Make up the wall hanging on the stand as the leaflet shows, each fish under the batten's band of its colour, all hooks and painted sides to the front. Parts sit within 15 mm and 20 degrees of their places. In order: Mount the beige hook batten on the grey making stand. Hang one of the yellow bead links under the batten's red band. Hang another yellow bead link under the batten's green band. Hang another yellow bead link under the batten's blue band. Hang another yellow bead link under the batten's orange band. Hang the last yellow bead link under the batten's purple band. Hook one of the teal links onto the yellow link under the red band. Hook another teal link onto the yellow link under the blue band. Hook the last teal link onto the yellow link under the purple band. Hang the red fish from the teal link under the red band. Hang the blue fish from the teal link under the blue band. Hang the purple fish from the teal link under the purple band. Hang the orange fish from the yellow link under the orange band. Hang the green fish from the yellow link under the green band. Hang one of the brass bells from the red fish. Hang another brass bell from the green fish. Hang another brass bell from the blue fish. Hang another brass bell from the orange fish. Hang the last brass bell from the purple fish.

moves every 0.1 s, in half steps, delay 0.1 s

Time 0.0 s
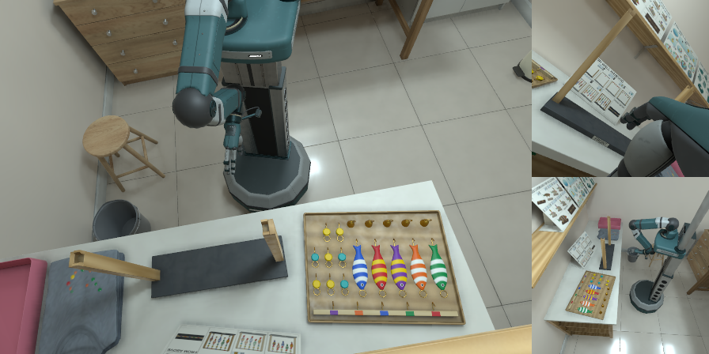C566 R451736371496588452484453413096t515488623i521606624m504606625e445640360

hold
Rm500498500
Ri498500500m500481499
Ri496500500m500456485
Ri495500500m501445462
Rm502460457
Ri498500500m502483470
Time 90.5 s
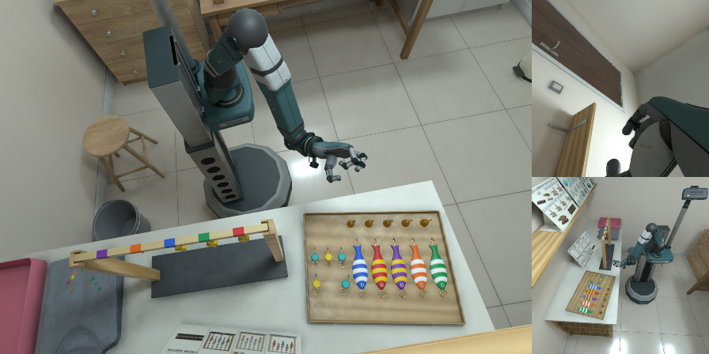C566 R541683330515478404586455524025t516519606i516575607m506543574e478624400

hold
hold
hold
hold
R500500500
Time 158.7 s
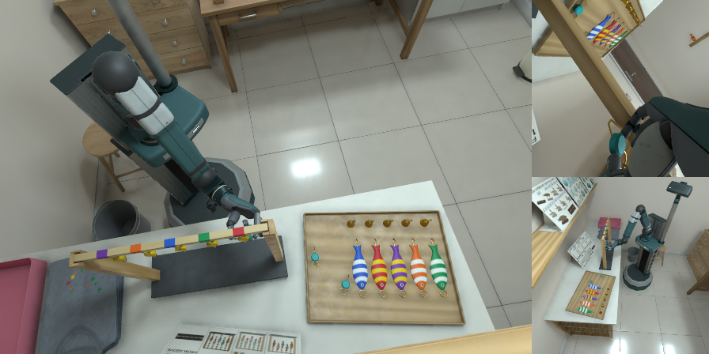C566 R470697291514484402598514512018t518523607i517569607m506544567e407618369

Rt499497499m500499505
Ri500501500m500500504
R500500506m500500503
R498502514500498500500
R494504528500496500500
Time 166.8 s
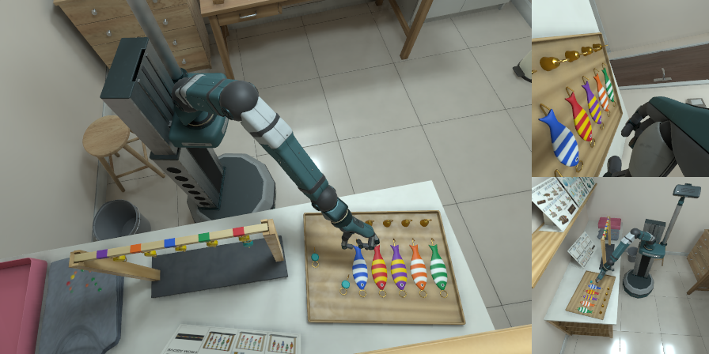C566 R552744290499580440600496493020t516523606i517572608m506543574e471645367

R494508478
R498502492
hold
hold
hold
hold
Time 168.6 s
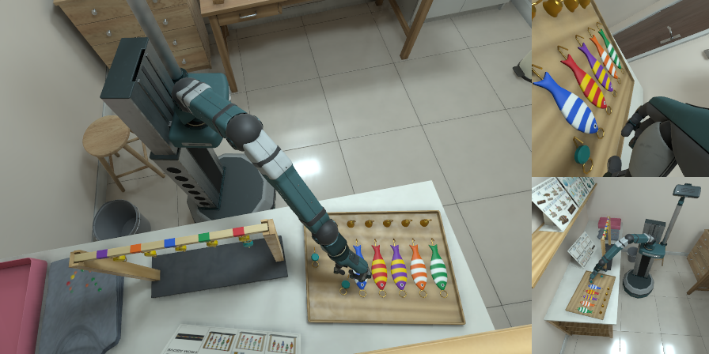C566 R545758272488590457596499471020t516523606i517572608m506543574e472664354

R496520494500502500500
R498506498
hold
hold
R502520494502502500500
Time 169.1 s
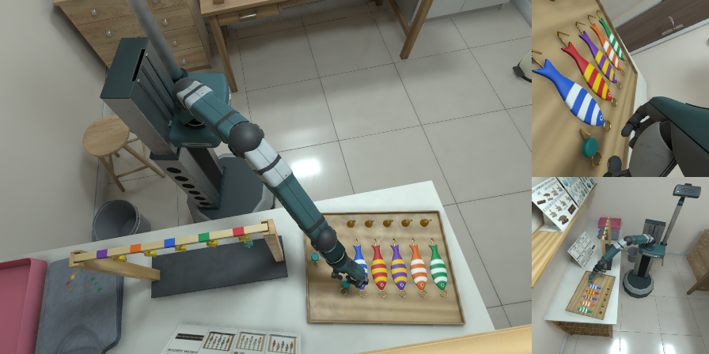C566 R543763269486591460594500467020t516523606i517572608m506543574e472669352

R502540488504506498500
R502554486504506498500
R502554492502504498500
R500546498
R500534498
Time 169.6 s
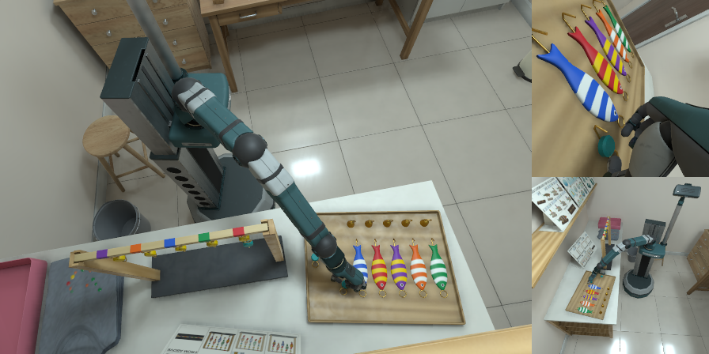C566 R544775267486592464593500464020t516523606i517572608m506543574e473679350

R500524498
R500518500
hold
hold
Rt501505500i501495500
R500504502
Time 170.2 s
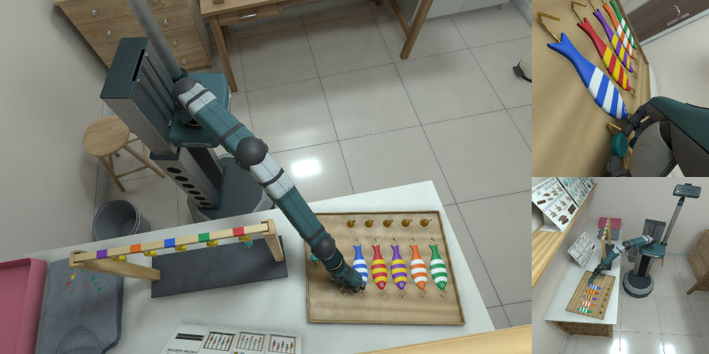C566 R544779266486592463593500464020t516523606i517571607m506543574e473684350

hold
Ri500496501
Rt500498500i500499500
Rt500500499i501497499m500500498
Rt500503498i501495498m500500497
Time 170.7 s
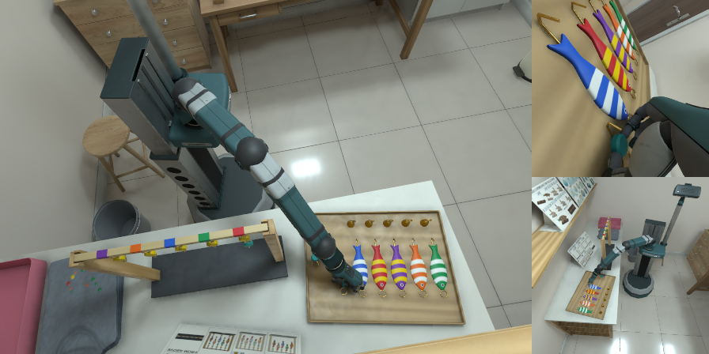C566 R544779267486592463593499464014t517526607i517567608m506543574e473684350

Ri501496499m500500497
Rt500505499i500495499m500500497
Rm500500497
Rm500500497
Rt501505499i501494499m500500497
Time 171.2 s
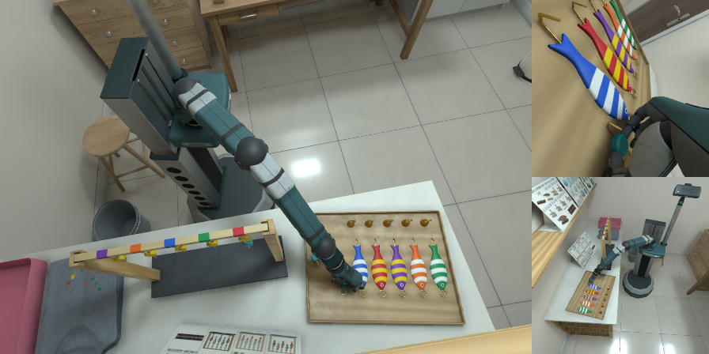C566 R544779267486592463593500464012t517527606i518566607m506544569e473684350

Rm500500497
R500502500
R498494500t500504499i501495499m500500497
R498480500
R498458500t500503499i501496499m500501498
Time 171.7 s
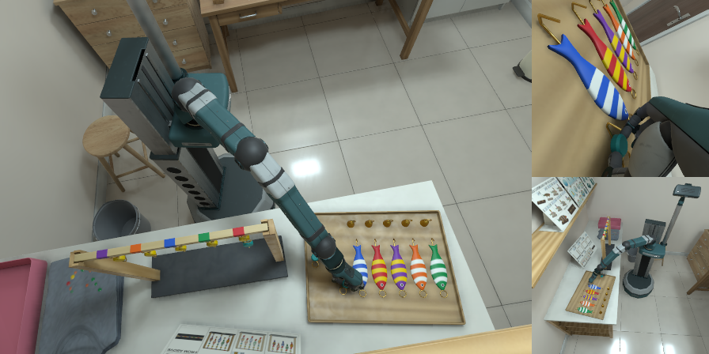C566 R544779267486592463593500464012t518527606i518566608m506544565e473683350

R494444506t500501499i500497499m500501500
R476440526i500498499m500500502
R457442545m500500503
R449452555m500500503
R453464551i501497498
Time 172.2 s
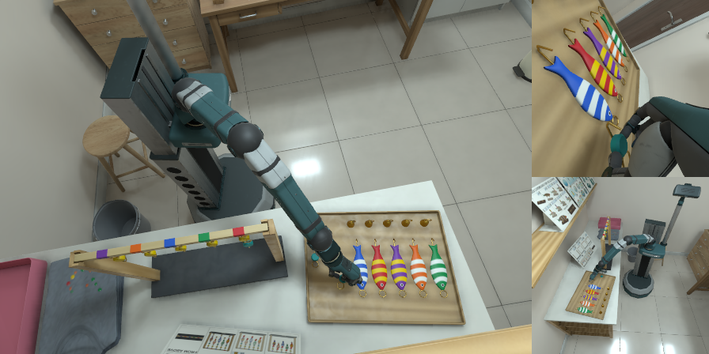C566 R539766272486592463593499464013t518527606i517566608m506544565e471665353

R463474539t500502499i501496498
R471482530m500500499
R484490516t500503499i500495499m500500498
Rt500501499i500497499
Rm500500501
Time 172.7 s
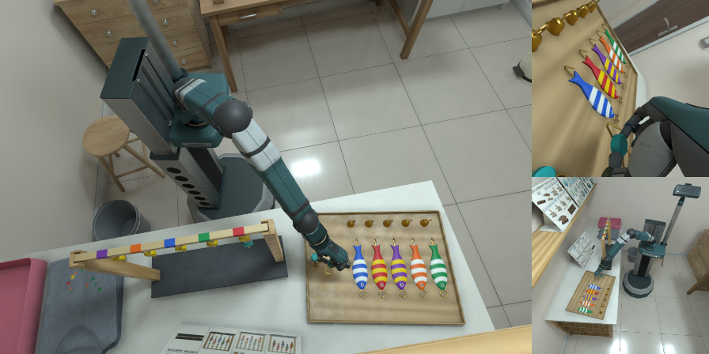C566 R531759282486592463593499464013t518527606i518566608m506544566e466651358

Rt500501500
R498498502
R488488510494496500500m500500501
R478474520488492500500
R463458531480488500500
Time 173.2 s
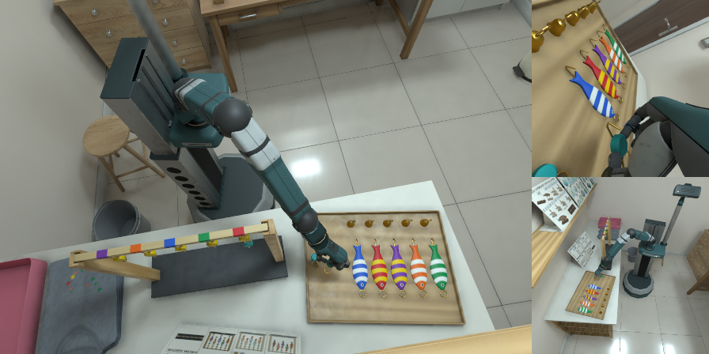C566 R530758282486591462594499465013t518527607i517566608m506544567e466649358

R455446539474484500500
R451442543472484500500
R451444543472484500500
R455450537474486502500t500502499i501496499
R461458531476488502500t500503499m500500499
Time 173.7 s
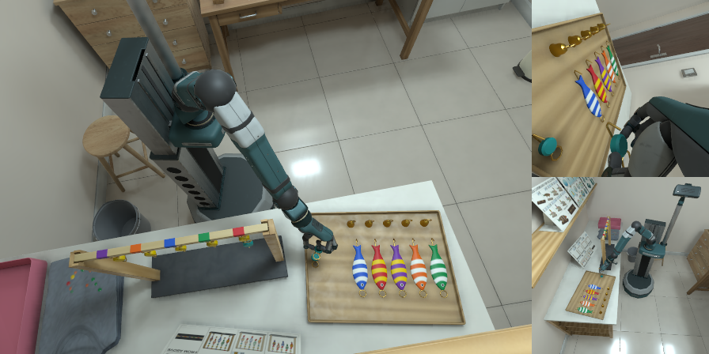C566 R520746291492582443597493477013t518527607i517566608m506544567e458633368

R470468523482492502500i501496498m500500498
R478476518488494502500t500504498i501495498m500500497
R488486508492498502500t499503499i500496499
Rt499501499i500498499m500500499
R498500498500500500500m500500501
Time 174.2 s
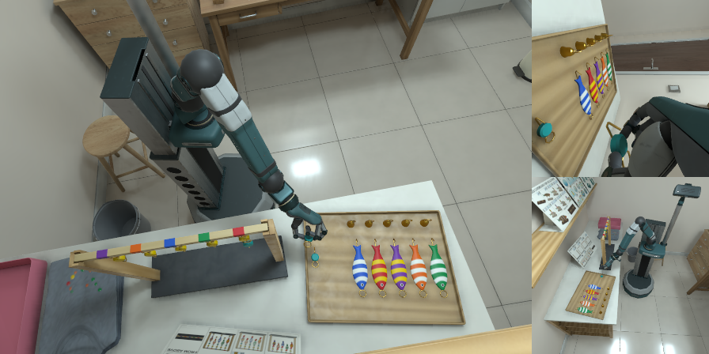C566 R513736298497570429599491487013t518527606i518566607m506544565e452626374

Rm500500502
Rm500500503 B500500501
B500500511
B500500528
R502500502 B500500546
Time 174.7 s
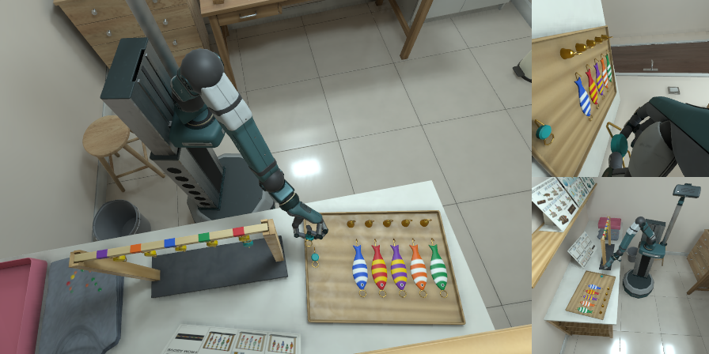C566 R515736300498570428599491489013t517527606i517566608m506544567e453626374

B500500557
R502500502 B500500560
B500500553
R500500500 B500500538
R498500498 B500500519
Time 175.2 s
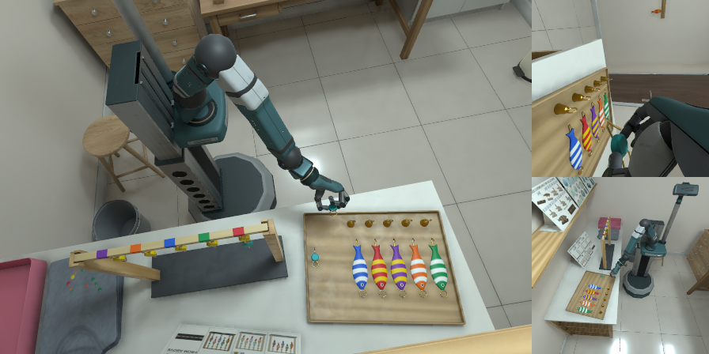C566 R535736324512570430599491509013t517527606i517566608m506544568e460626385

B495500505
R500500498 B485500498
B471500497
B459500497
B449500496
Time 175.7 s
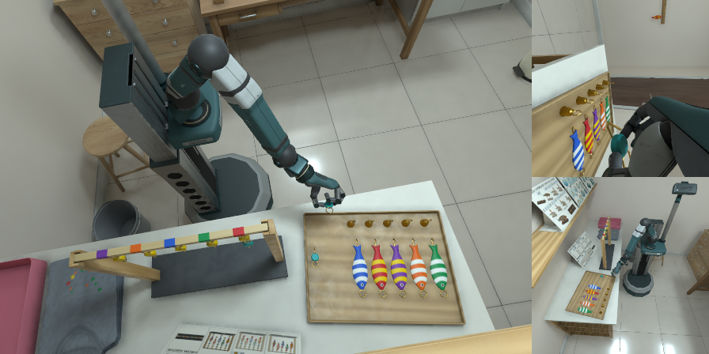C566 R528736325513570430599491510013t517527606i517566608m506544568e454626385

B442500496
B437500496
B435500496
B436500496
B440500496
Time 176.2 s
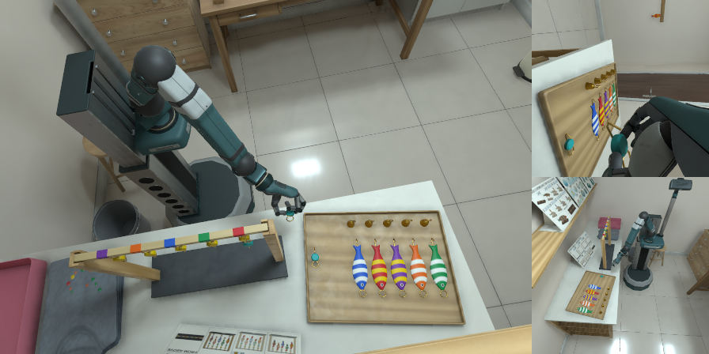C566 R496736318513570430599491509013t517527606i517566608m506544568e424626380

R500500500 B447500496
B456500497
B467500498
B480500499
hold
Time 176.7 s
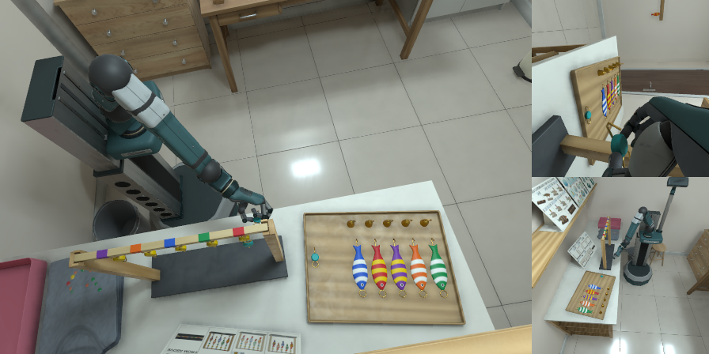C566 R471736313512570429599491508013t517527606i517566608m506544568e398626375

hold
hold
hold
hold
hold
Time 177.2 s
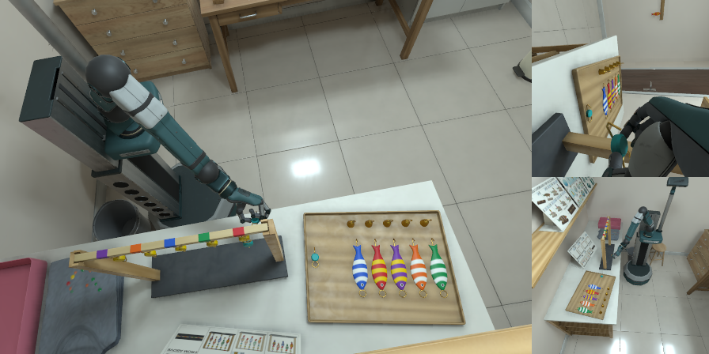C566 R470736313512570429599491508013t517527606i517566608m506544568e396626375

R488488496492498498500
R470474489482498498500
R456462485474496496500
R448454483468498495500
R442450483464498495500
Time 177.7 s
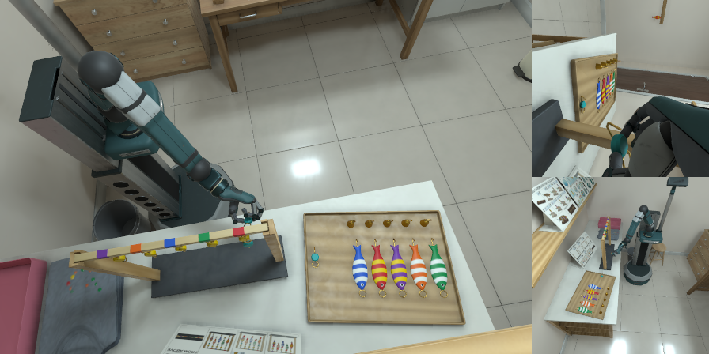C566 R465731312514561422599491511013t517527606i517566608m506544568e392624376

R438448483460500497500
R438448483460500497500t501502500i501496499
R440450483460502499500i501496498m500500499
R442450483462504499500i501495498m500500498
R442450485462506499500t500504499m500500497
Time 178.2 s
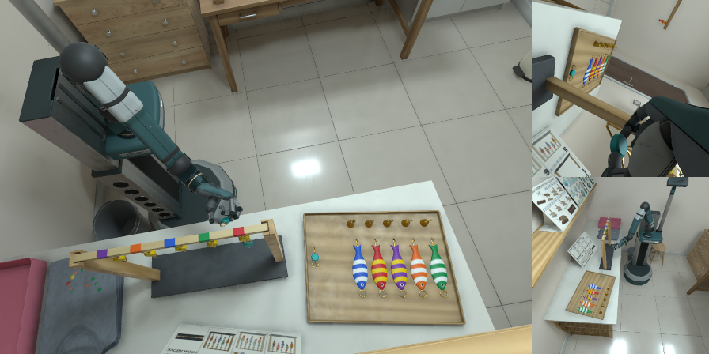C566 R449715307515528405599494514013t518527607i518566607m506544567e384619378

R442450487460506499500m500500497
R444452487460508501500
R448452485462510503500m500501498
R452454481464512503500
R460460471468512501500
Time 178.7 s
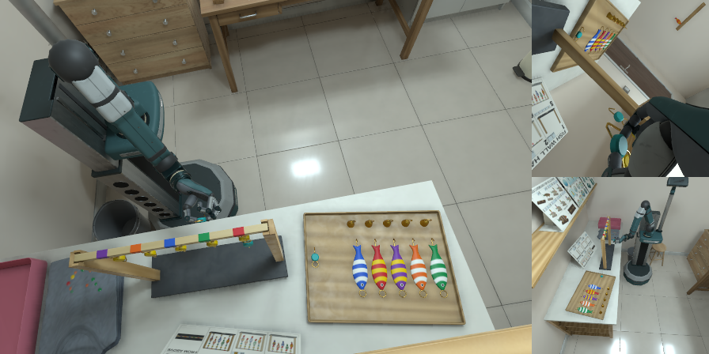C566 R436701305510497401600499510013t518527607i518565607m506545564e379617379

R473468460474512502500
R485480456482510502500
R495490460492508500500t500502499i500497499m500500501
R498496474i500498500m500499502
R498500490500502500500m500499503
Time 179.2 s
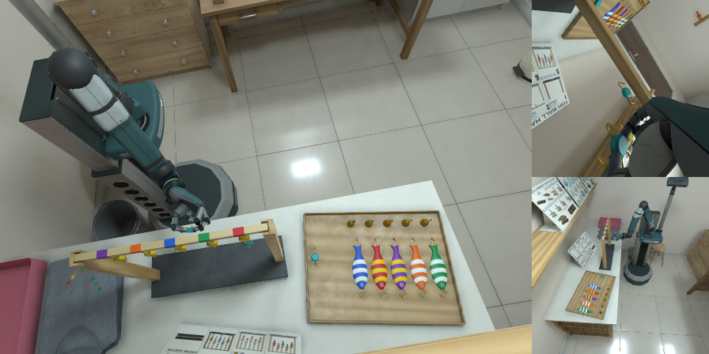C566 R429693295501478403600502500014t518527607i518565607m506545563e379618374

Ri500498499m500499503
Rt500501499m500499503
hold
hold
R502498482500502504500
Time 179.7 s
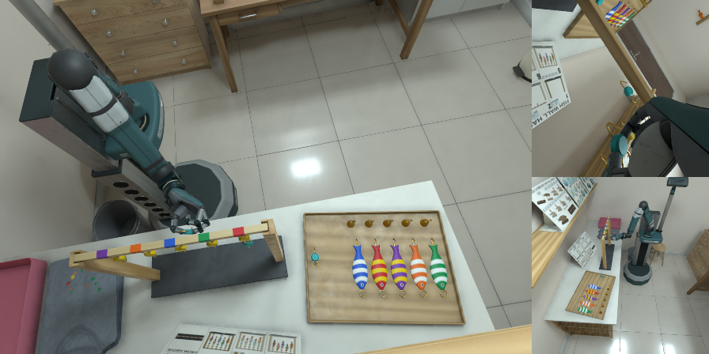C566 R429693295500477403600503500013t518527607i517566608m506544567e379618374

R503496462500506506500
R503500460
R505502470
R504504480500502500500
R502506484
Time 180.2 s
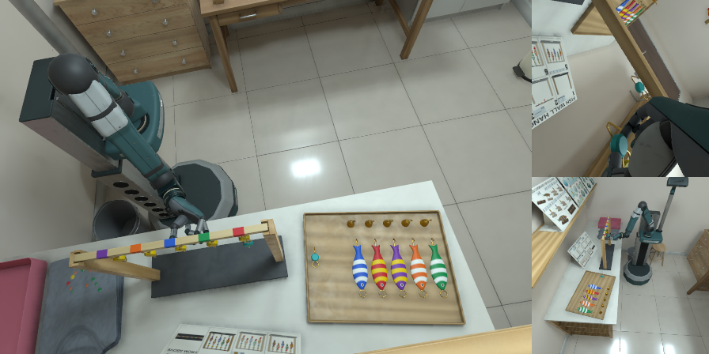C566 R429693288498477403600505497013t518527607i517566607m506543568e379620372

R502510486
R502514488
R502516492
R502514494500500500500
R500510496
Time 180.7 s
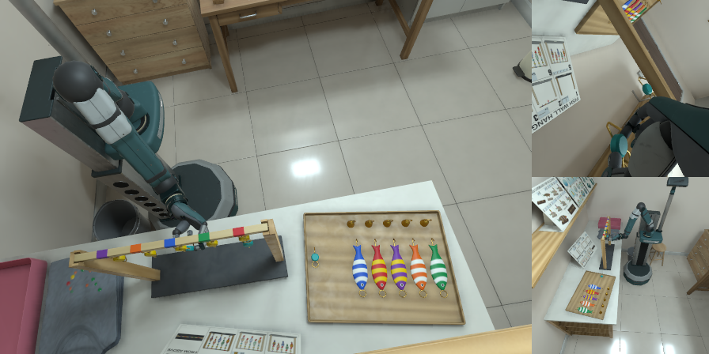C566 R430696284497477403600505495013t518527607i517566607m506543568e381622368

hold
hold
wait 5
Ri500498500
Rt501500500i500499500
Rt500498500i500502500
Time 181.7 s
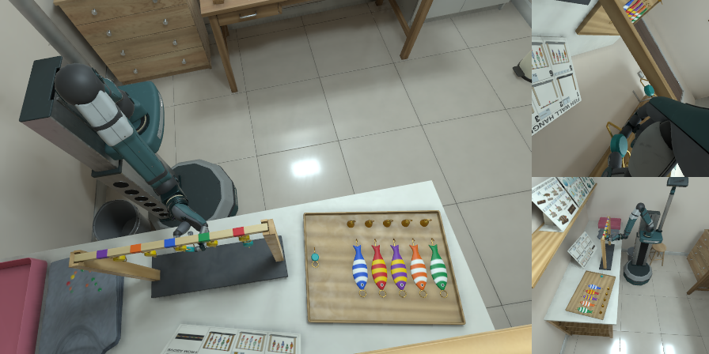C566 R430697284497477403600505495013t518527607i517566608m506543568e382623367

Rt499495501i499504499
Rt498491500i499511499m500500502
Rt496485508i498515507m500500504
Rt498487508i499511508m500500505
Rt499492506i499507507m500500504
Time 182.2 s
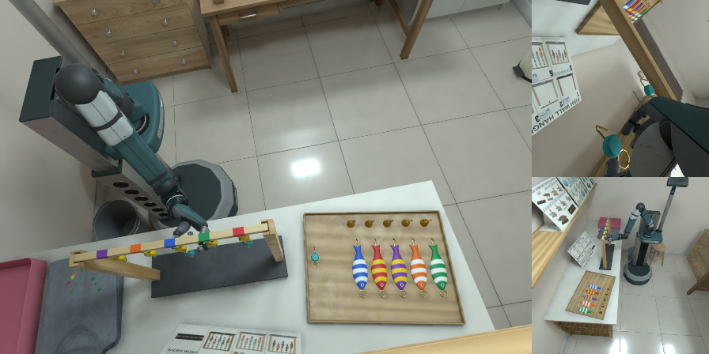C566 R430697284497477403600505495024t517520607i516574608m506543569e382623367

Rt499497502
hold
R500502504t500500501m500500501
R498504516t501500500
R497508532500496500500
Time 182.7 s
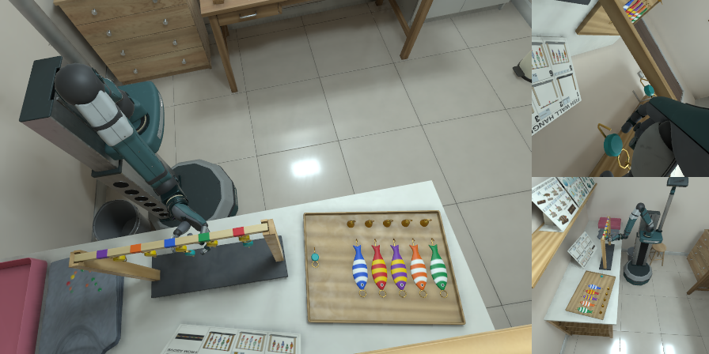C566 R430697284497477403600505495040t514509616i515584616m506543574e382623367

R499510550502494500500
R499520558508492498500
R497528560520490494500
R495534548530492493500
R495532532536496493500
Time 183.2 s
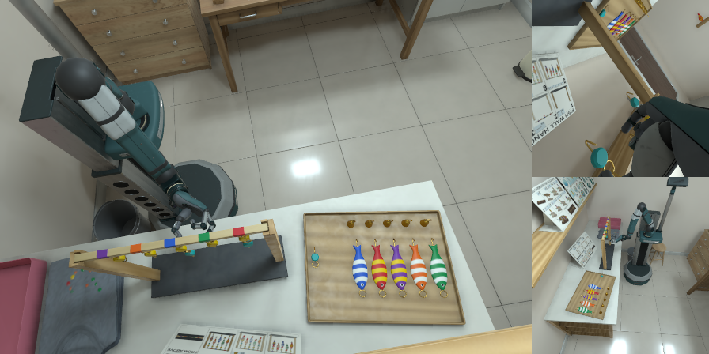C566 R430702296502485401600503502040t515509615i515584616m506543574e382621371

R496532518538498493500
R496530512538500493500
R498530510538502493500
R498528508538504493500
R498528506538506493500
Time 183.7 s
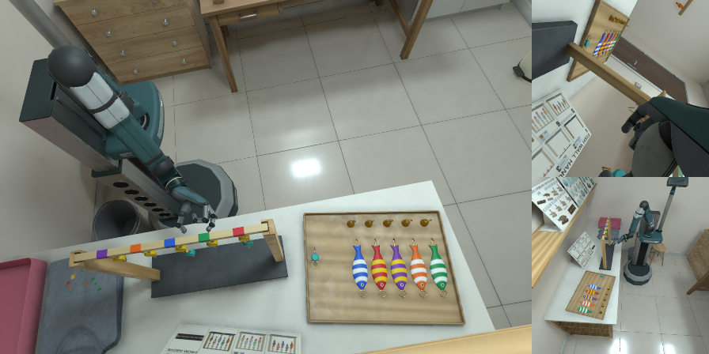C566 R429712302503518402600494502040t515509615i515584616m506543574e379617376

R500528506538506495500
R500528506536508495500
R500528506536508493500
R500528506536510493500
R502528506536512495500
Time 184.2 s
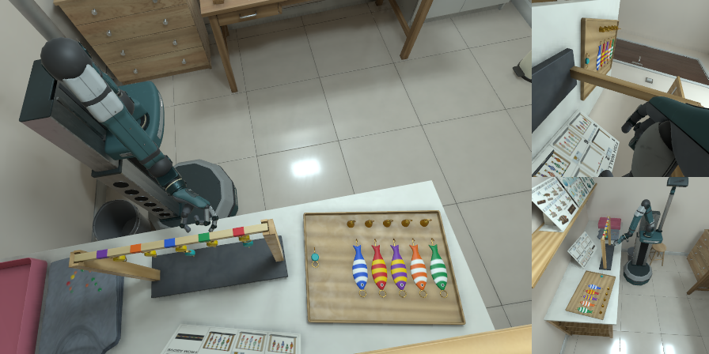C566 R428721304500549413599488493040t515509615i515584616m506543574e376615379

R502528506536512495500
R502530508536514495500
R502530506536516495500
R502530506534516497500
R502530506534516497500
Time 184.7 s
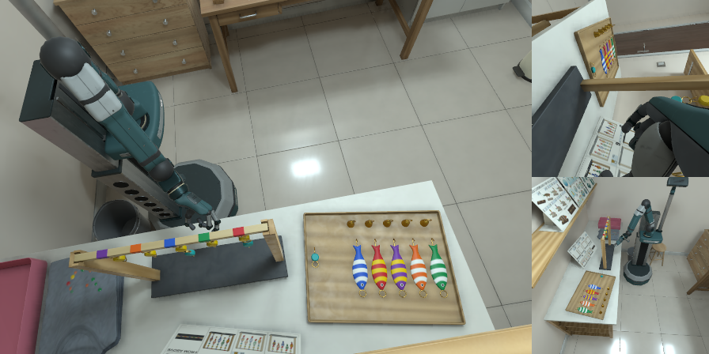C566 R428729306495572431597486478040t515509615i515584616m506543574e375615379

R502530506534518497500
R504528506530518497500
R504524504526516498500
R502520504520514498500
R502516504516510498500
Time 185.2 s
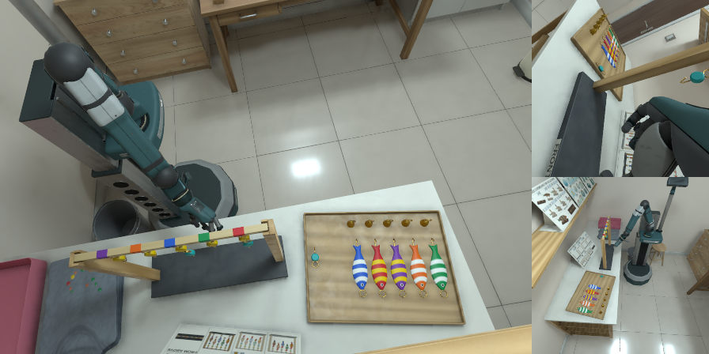C566 R429738308489590459591492459040t515509615i515584616m506543574e377617376

R502510502510506500500
hold
R500500500
R500500502500500500500
hold
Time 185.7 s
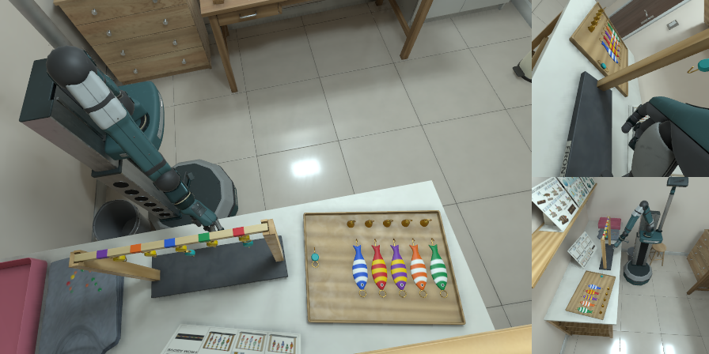C566 R429740309487593467588495453040t515509615i515584616m506543574e378618375

R500500500 B502500500
B509500500
B519500501
B530500502
B540500502
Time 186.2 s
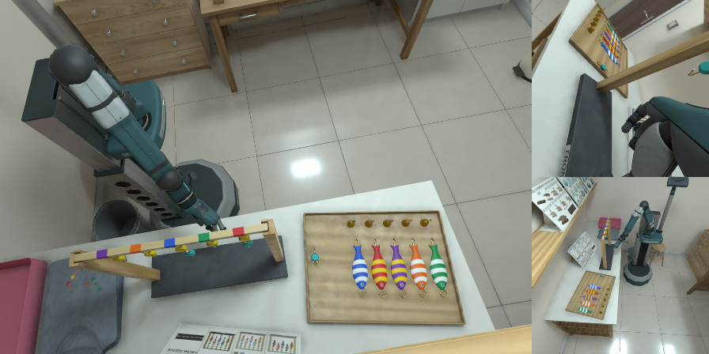C566 R432740310488594467588495453040t515509615i515584616m506543574e382618376

B549500503
B556500503
B562500504
B566500504
B568500504
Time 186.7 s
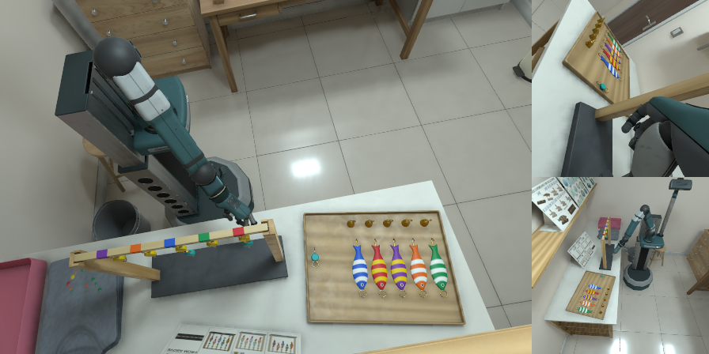C566 R460740314488593467589495454040t515509615i515584616m506543574e409618380

B569500504
B569500504
B567500504
B563500503
B557500503
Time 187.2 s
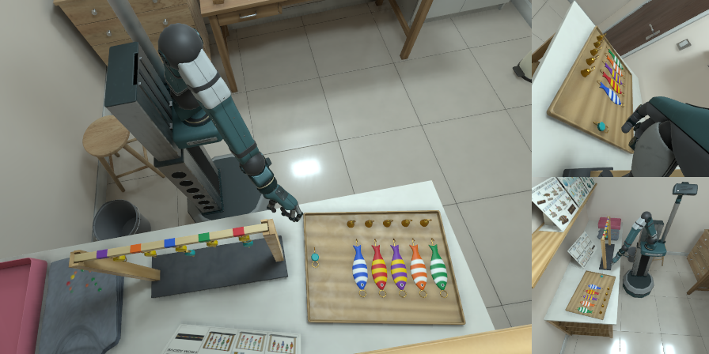C566 R493741320488593466589495455040t515509615i515584616m506543574e445618386

B550500503
B542500502
B533500502
B523500501
B512500501
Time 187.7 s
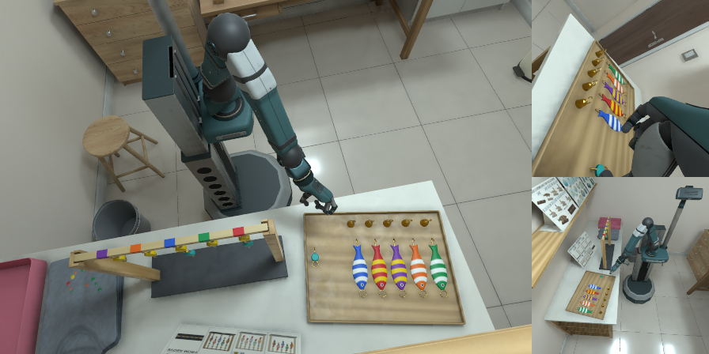C566 R523741326488593466590495456040t515509615i515584616m506543574e470618390

hold
hold
hold
hold
R500504488504506500500 B500500500
